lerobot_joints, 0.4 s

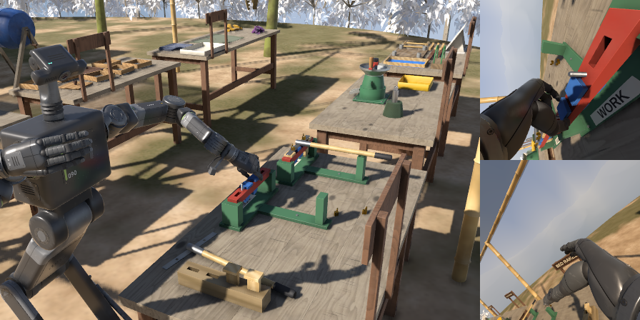R joints 29 62 27 118 -80 52 -109, 387 -306 585, 30 95 -1, 92 -28 28, 96, tips 15 -12 123, 21 106 124, 4 106 125, -13 107 122, -28 104 102. L joints 41 81 -56 110 27 -63 31, 441 525 125, 2 61 -79, -100 5 1, 27, tips 14 -19 124, 15 -76 125, 6 -45 63, -10 -43 56, -22 -42 51. Torso joints 340. Base. Camera 1130 -986 945, -40 82 -41, 90 43 -2
{"right_j1.pos": 29.0, "right_j2.pos": 61.7, "right_j3.pos": 26.5, "right_j4.pos": 118.1, "right_j5.pos": -79.7, "right_j6.pos": 52.3, "right_j7.pos": -109.2, "right_grip.pos": 100, "right_thumb_x.pos": 14.9, "right_thumb_y.pos": -12.0, "right_thumb_z.pos": 123.1, "right_index_x.pos": 21.1, "right_index_y.pos": 105.6, "right_index_z.pos": 124.2, "right_middle_x.pos": 3.9, "right_middle_y.pos": 106.3, "right_middle_z.pos": 125.3, "right_ring_x.pos": -12.5, "right_ring_y.pos": 106.7, "right_ring_z.pos": 121.6, "right_little_x.pos": -28.1, "right_little_y.pos": 104.4, "right_little_z.pos": 102.2, "left_j1.pos": 40.7, "left_j2.pos": 81.1, "left_j3.pos": -55.9, "left_j4.pos": 110.3, "left_j5.pos": 26.7, "left_j6.pos": -63.2, "left_j7.pos": 30.6, "left_grip.pos": 28, "left_thumb_x.pos": 14.5, "left_thumb_y.pos": -18.6, "left_thumb_z.pos": 123.9, "left_index_x.pos": 14.7, "left_index_y.pos": -75.7, "left_index_z.pos": 124.9, "left_middle_x.pos": 6.5, "left_middle_y.pos": -45.4, "left_middle_z.pos": 62.9, "left_ring_x.pos": -10.4, "left_ring_y.pos": -42.7, "left_ring_z.pos": 55.9, "left_little_x.pos": -21.8, "left_little_y.pos": -41.6, "left_little_z.pos": 51.3, "t1.pos": 340.3, "forward.pos": 0.0, "left.pos": 0.0, "turn_left.pos": 0.0}

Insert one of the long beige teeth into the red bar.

{"right_j1.pos": 28.9, "right_j2.pos": 61.7, "right_j3.pos": 26.6, "right_j4.pos": 118.1, "right_j5.pos": -79.7, "right_j6.pos": 52.4, "right_j7.pos": -109.2, "right_grip.pos": 100, "right_thumb_x.pos": 14.9, "right_thumb_y.pos": -12.0, "right_thumb_z.pos": 123.1, "right_index_x.pos": 21.1, "right_index_y.pos": 105.6, "right_index_z.pos": 124.3, "right_middle_x.pos": 3.9, "right_middle_y.pos": 106.3, "right_middle_z.pos": 125.3, "right_ring_x.pos": -12.6, "right_ring_y.pos": 106.7, "right_ring_z.pos": 121.6, "right_little_x.pos": -28.2, "right_little_y.pos": 104.3, "right_little_z.pos": 102.2, "left_j1.pos": 42.7, "left_j2.pos": 82.2, "left_j3.pos": -54.3, "left_j4.pos": 112.0, "left_j5.pos": 29.8, "left_j6.pos": -65.4, "left_j7.pos": 28.0, "left_grip.pos": 30, "left_thumb_x.pos": 14.4, "left_thumb_y.pos": -16.0, "left_thumb_z.pos": 123.9, "left_index_x.pos": 14.7, "left_index_y.pos": -76.9, "left_index_z.pos": 124.9, "left_middle_x.pos": 6.5, "left_middle_y.pos": -43.5, "left_middle_z.pos": 73.2, "left_ring_x.pos": -10.3, "left_ring_y.pos": -40.9, "left_ring_z.pos": 62.8, "left_little_x.pos": -21.5, "left_little_y.pos": -40.1, "left_little_z.pos": 55.7, "t1.pos": 340.4, "forward.pos": 0.0, "left.pos": 0.0, "turn_left.pos": 0.0}
